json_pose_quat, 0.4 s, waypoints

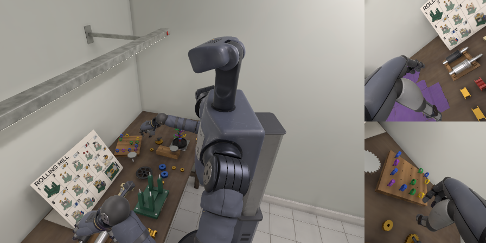R 422 -521 114, 7 -26 -96, 95 -27 14, 16, tips 14 25 124, 16 69 125, 7 43 74, -10 40 66, -21 39 59. L 455 239 289, 0 0 -100, -95 30 0, 96, tips 15 12 123, 21 -106 124, 4 -106 125, -13 -107 122, -28 -104 102. Base. Camera 190 622 981, -1 -84 -55, -100 0 1
{"right": {"position": [0.422, -0.521, 0.114], "rotation": [0.126, 0.795, 0.591, -0.053], "gripper": 0.016, "thumb": [0.014, 0.025, 0.124], "index": [0.016, 0.069, 0.125], "middle": [0.007, 0.043, 0.074], "ring": [-0.010, 0.040, 0.066], "little": [-0.021, 0.039, 0.059]}, "left": {"position": [0.455, 0.239, 0.289], "rotation": [0.001, -0.593, 0.806, -0.001], "gripper": 0.096, "thumb": [0.015, 0.012, 0.123], "index": [0.021, -0.106, 0.124], "middle": [0.004, -0.106, 0.125], "ring": [-0.013, -0.107, 0.122], "little": [-0.028, -0.104, 0.102]}, "base": [0.000, 0.000, 0.000]}

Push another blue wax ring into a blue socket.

{"right": {"position": [0.492, -0.489, 0.079], "rotation": [0.156, 0.747, 0.639, -0.091], "thumb": [0.015, 0.025, 0.124], "index": [0.016, 0.068, 0.125], "middle": [0.006, 0.043, 0.074], "ring": [-0.010, 0.040, 0.065], "little": [-0.021, 0.039, 0.058]}}
